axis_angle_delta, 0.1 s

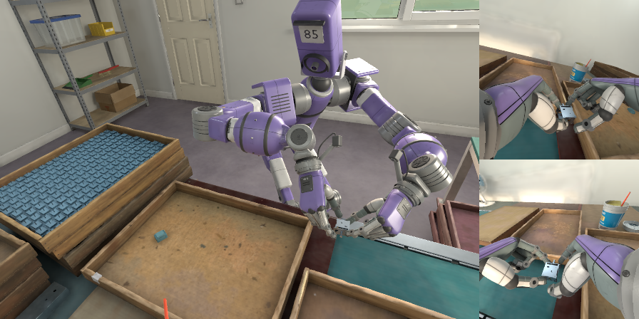R 625 -253 891, 37 42 -83, 69 -72 -6, 34, tips 15 13 124, 15 80 125, 6 44 73, -10 40 65. L 648 -227 890, -40 -67 -63, -80 58 -11, 15, tips 15 -25 124, 16 -67 125, 7 -45 63, -10 -42 56. Camera 996 -581 1407, -80 22 -56, 32 94 -8

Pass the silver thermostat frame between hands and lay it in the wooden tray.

right position: -0.7 -0.9 1.3; rotation: -0.01 -0.01 -1.00 0.5; thumb: 0.0 0.0 0.0; index: 0.0 0.0 0.0; middle: 0.0 0.0 0.0; ring: 0.0 0.0 0.1
left position: 0.0 0.0 0.0; rotation: -0.15 0.47 -0.87 0.1; gripper: 0.0; thumb: 0.2 -2.1 -0.6; index: 0.3 2.1 -0.7; middle: 0.0 0.0 0.0; ring: 0.0 0.1 0.0
